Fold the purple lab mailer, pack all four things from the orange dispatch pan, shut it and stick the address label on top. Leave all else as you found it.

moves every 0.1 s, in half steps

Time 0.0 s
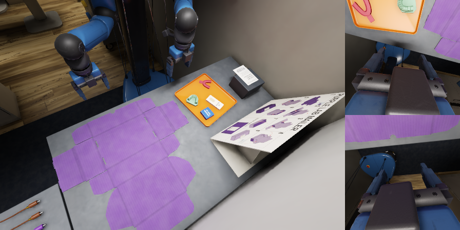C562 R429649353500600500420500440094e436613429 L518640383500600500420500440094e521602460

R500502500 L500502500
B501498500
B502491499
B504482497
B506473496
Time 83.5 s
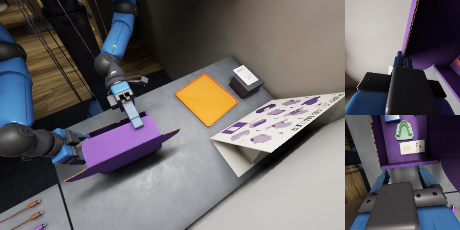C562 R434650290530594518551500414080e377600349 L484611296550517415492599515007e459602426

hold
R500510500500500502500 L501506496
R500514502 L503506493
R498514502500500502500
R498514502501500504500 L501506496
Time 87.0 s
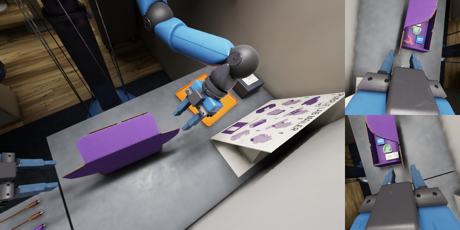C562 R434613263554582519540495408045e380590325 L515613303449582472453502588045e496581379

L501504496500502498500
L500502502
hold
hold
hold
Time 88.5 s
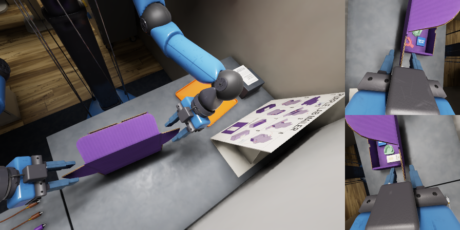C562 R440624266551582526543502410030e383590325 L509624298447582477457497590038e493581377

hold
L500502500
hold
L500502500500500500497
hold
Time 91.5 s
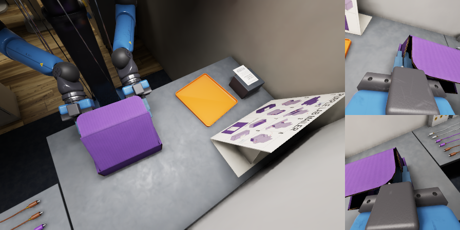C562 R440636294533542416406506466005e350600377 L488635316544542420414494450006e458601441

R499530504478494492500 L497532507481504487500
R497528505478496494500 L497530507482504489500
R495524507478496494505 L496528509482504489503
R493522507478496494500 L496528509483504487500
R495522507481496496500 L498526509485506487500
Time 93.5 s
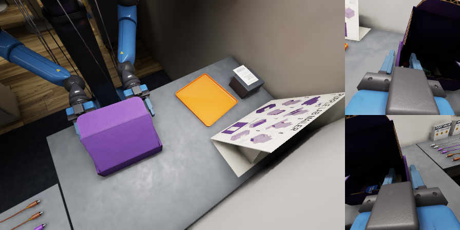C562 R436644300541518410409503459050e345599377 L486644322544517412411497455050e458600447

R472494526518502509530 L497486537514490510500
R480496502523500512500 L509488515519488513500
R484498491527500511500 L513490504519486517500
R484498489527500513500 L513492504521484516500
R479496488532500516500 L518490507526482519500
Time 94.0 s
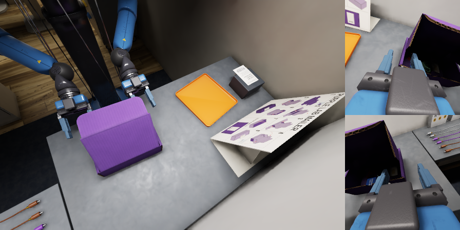C562 R430642302537541417408502460080e338597382 L487639328551537422418494444050e459598451

R475496488536498518500 L518486511529480523500
R476494492538496519500 L516482511531480523500
R480496492537488523500 L518474511536486519500
R486498489535476524500 L520464508542492516500
R493500485529466523500 L519458504545502510500
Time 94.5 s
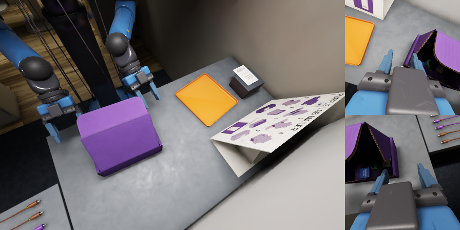C562 R424640299532573440412499452080e346598388 L492632331550568447427500431050e458601441

R503502483518450521500 L514450497540524494500
R511506482512438518500 L509442492533544479500
R513506485507436517500 L505442493528554474500
R514506487505434515500 L505444493523556473500
R511508486505434515500 L504446491521556472500
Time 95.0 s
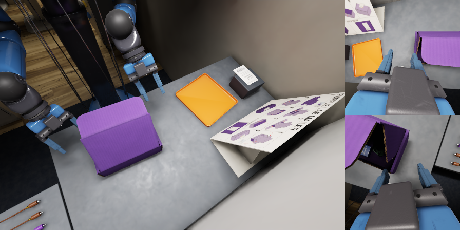C562 R427641294543585471452494412080e360602379 L494616330543576451410531469050e458602432

R511508484505434515500 L502450487523556471500
R511508484505434515500 L497454482523556473500
R509508482505434513500 L489458476523556473500
R507506482505434513500 L479466467523558473500
R508508486505438513500 L465478458523558473500
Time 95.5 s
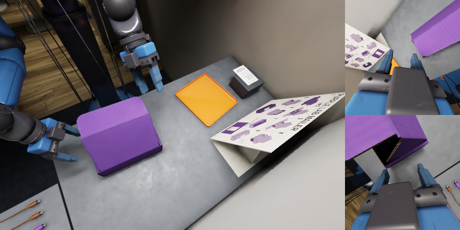C562 R429642289540592502515496401080e371602359 L492603324535577446421555527050e459602422

R520516496504450511500 L449492445521556473500
R525520501502464510500 L436502433521556473500
R515514503501480506500 L431504430523556473500
R504506501 L439504438520550478500
L467504466510528488500
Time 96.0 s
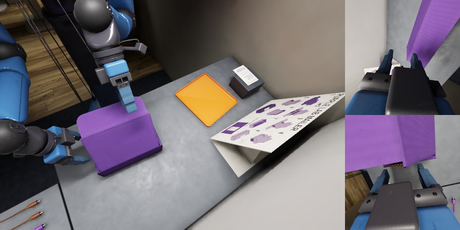C562 R433645289531594515543501410080e377600350 L476603306526581447462559571050e459600404

L490502492
hold
hold
hold
hold
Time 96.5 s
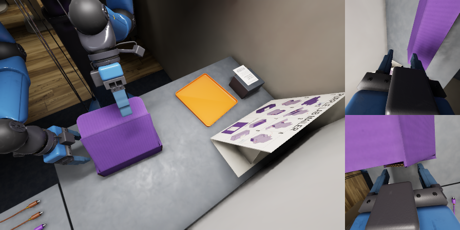C562 R433645289531594515543500410080e377600350 L475603305525581447465559573050e459600403

R500504498 L502504498
hold
R500502498
hold
hold
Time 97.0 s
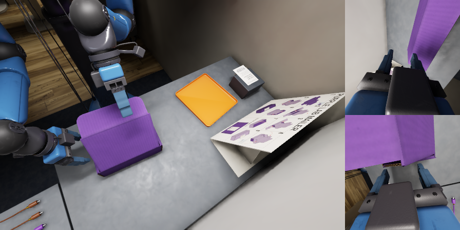C562 R433645289531594515543500410080e377600350 L475603305525581447465559573050e459600403

R510512500500498500500 L492520514
R520522498500496500500 L486538525500498500500
R514522499 L488538523
R504520501 L493530516
R500518502 L493532516498500498500
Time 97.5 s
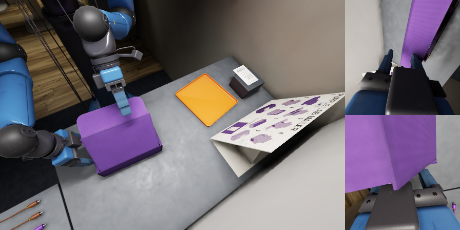C562 R436650288530594515544500410080e378599348 L472611310526581447465559572050e459601411

R498516500 L491540516493500497500
R498518500 L491546516493500497500
R498520500 L496548509491500496500
L500550500484500493500
R498520500 L503552495480500490500
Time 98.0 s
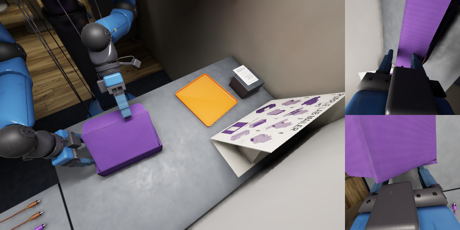C562 R436650288532594515544500410080e378599348 L471623313530573438468569565050e459602424

L504548491477500488500
L506540489475500486500
L509532484477500488500
L511526482480500490500
L504526489482500491500
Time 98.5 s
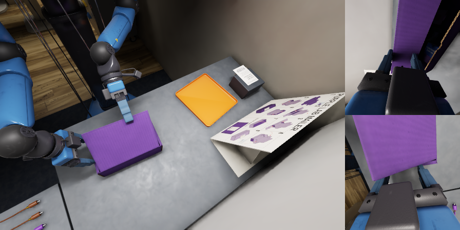C562 R436650288532593515544500410080e378599348 L472631311537555425476584549051e460602434

L498530498486500492500
L497534505
L497536507
L496536509
L494536513
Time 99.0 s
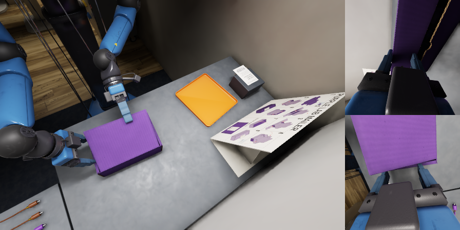C562 R436650288532593515544500410080e378599348 L470639314538550422478587545051e461601438

L488528523
L484522532
L488528525505500503500
L495542515511500506500
L497546507513500506500
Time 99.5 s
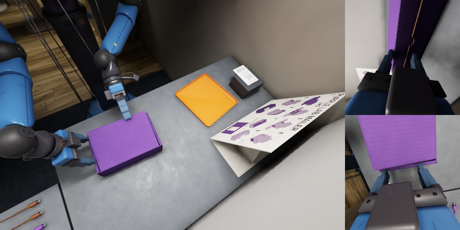C562 R436650288532593515544500410080e378599348 L467647321536555425476584549051e462601442

L496546503513500506500
L498546500511500506500
L500542500509500504500
L500528500507500503500
hold
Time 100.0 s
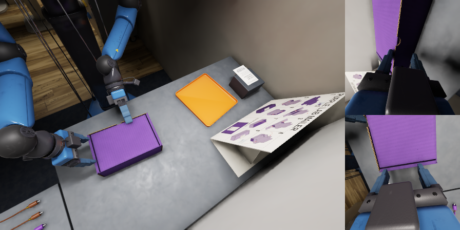C562 R436650288532593515544500410080e378599348 L467655322535561429473579555052e462601439

L502508498
hold
R498514500498500502500 L502500498
R500478500 L500454498
R500442502500500500500 L506408501498498502490
R500450502 L535408512492484514500
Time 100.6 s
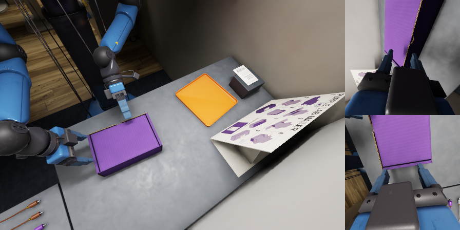C562 R436642288532593515544499410080e378599349 L468643322534561429470579554050e462601442

R498482502 L569434519485468527500
L590458521481458536500
L598474522479454539500
L602480521479452541500
L602484521479452541500
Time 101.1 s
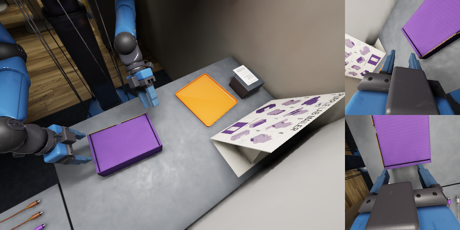C562 R436641289532593515544499410080e378599348 L494632328540563433427566519041e456600446

L600484522479452539500
L599484526477452539500
L597486530477452541500
L598490534477454541500
L597494538475456541500
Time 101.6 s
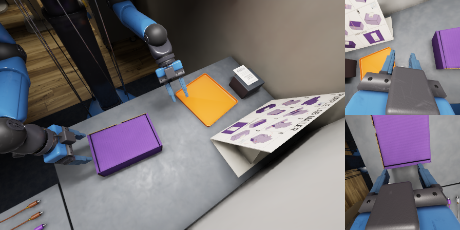C562 R436641288532593515544499410080e378599348 L521628336543566438410531470041e450601438

L592498545473456540500
L591502550471458540500
L588506556469460541500
L587508563467460539500
L584512567467460539500
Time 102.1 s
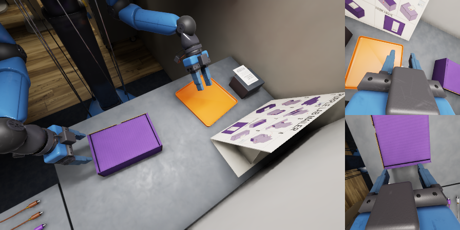C562 R436641288532593515544499410080e378599348 L546629352542563435426482435041e452602429

L583516574464462537500
L582520578462462538500
L579524583460464536500
L578524589460464534500
L577528595458464535500
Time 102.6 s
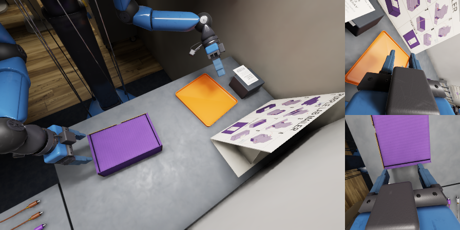C562 R436641288532593515544499410080e378599348 L569634375545552427466435432041e461602424

L575530595458466535500
L576532597457466533500
L576532599457464533500
L576532599458464535500
L571528592459468532500
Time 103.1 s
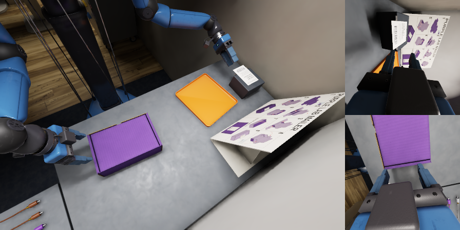C562 R436641288532593515544499410080e378599348 L590642402555536425511408463041e481600429

L542518557475480519500
L512508520
hold
L497502496
hold
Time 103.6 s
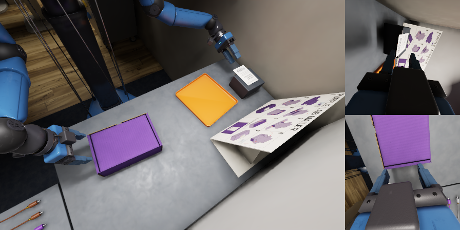C562 R436641288532593515544499410080e378599348 L593644407557534426518406471041e487598432

hold
hold
L500504500
hold
hold
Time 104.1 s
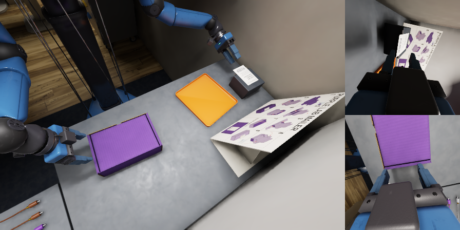C562 R436641289532594515544499410080e378599348 L594644407557534426518406470041e487598432

L514516487500498500500
L530528474
L535526469500498500500
L527520472
L515510483
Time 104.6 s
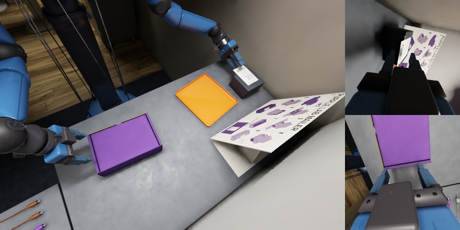C562 R436641288532594515544500410080e378599348 L600649400558534426518406471041e494595431

hold
hold
L498502500500500500460
hold
hold
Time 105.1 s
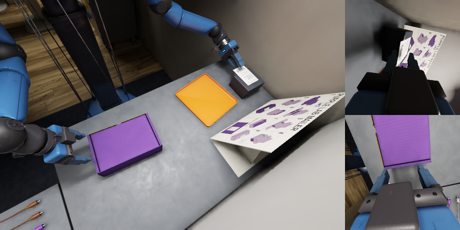C562 R436641288532593515544499410080e378599348 L600649400558534426518406471025e495595431

hold
hold
hold
hold
hold
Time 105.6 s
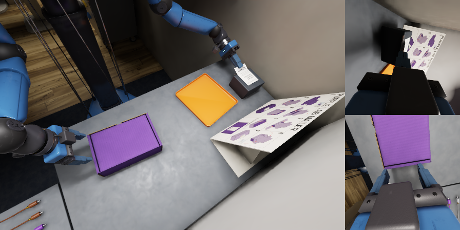C562 R436641288532593515544499410080e378599348 L601648400558534426518406471000e495594431

L494478509
L489444516
L479416530
L476408535
L484442523
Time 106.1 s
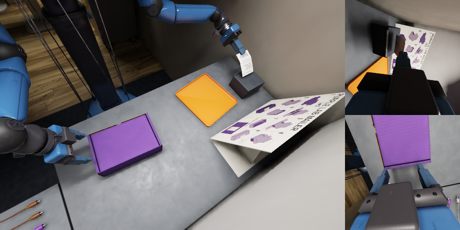C562 R436641289532593515544499410080e378599348 L596630406559535427518406470000e486598431

L495482507
hold
hold
hold
hold
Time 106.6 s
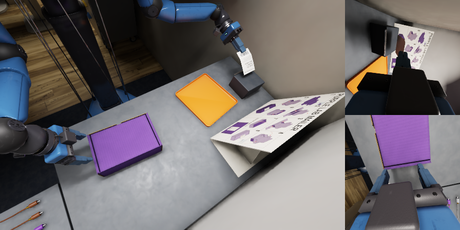C562 R436641288532594515544500410080e378599348 L597630406558534426519406471000e485598431

hold
L498498502
hold
hold
hold
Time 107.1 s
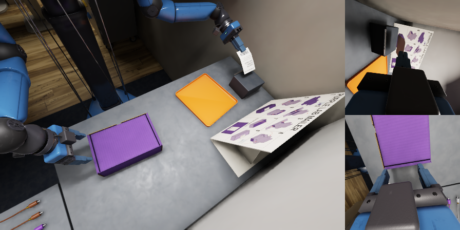C562 R436641288532593515544499410080e378599348 L596629407558534426518406471000e485598431

R512502475491500518460 L471498453503500504500
R522500453482500536460 L439492404508500509500
R524500444480500543460 L427492386510498510500
R522500447481500540500 L427490388510500508500
R514498467488500525460 L424492392508500509500
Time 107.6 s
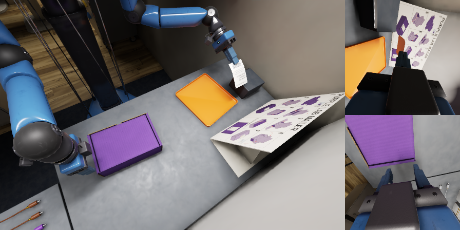C562 R442641276501600501544501410052e390594339 L580627380556545430526411464000e469602425

R504498491495500507460 L421494397508500509500
R498500502498500500467 L416494402507502507500
L410492405505502505500
L405496406505502505500
L403498409505502505500
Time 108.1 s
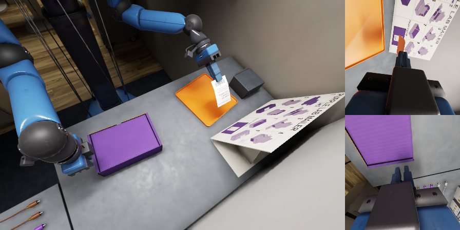C562 R441641276500600500544500410012e392593338 L555625354553553433531415457000e454602427

L402500413503504506500
L397502418503504504500
L393504423502504502500
L388504428
L385504432500504500500
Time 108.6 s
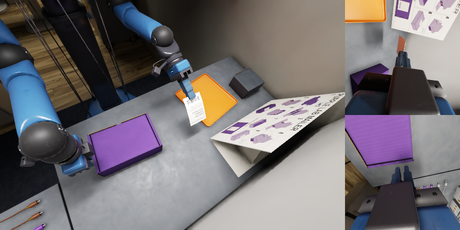C562 R442641276500600500544500410012e392593338 L525624332550555433531417455000e450601436

L384506437500506500500
L382508439500506500500
L382510439500506498500
L382510439
L381512441500504500500
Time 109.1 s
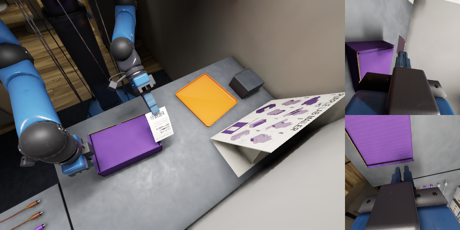C562 R442641276500600500544500410012e392593338 L492625315549554431527416454000e457602436

L381510441500506498500
L381510441502506498500
L381510441502506500500
R500502500 L389510444500504500500
L432506466500502500500
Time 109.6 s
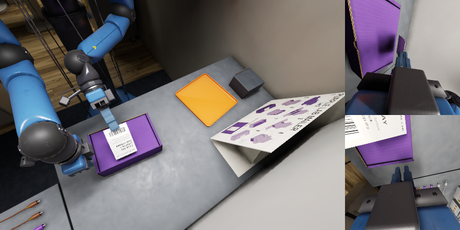C562 R442641276500600500544500410012e392593338 L461627300547552429524415453000e457602419

L478504490
hold
hold
hold
hold
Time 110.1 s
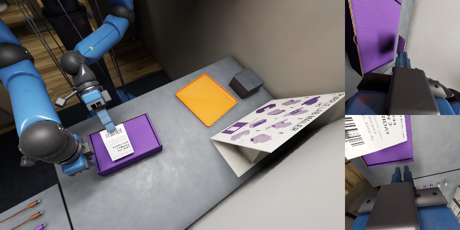C562 R442641276500600500544500410012e392593338 L460627300547553429524415453000e457602418

L500504498
hold
hold
L502502500
hold
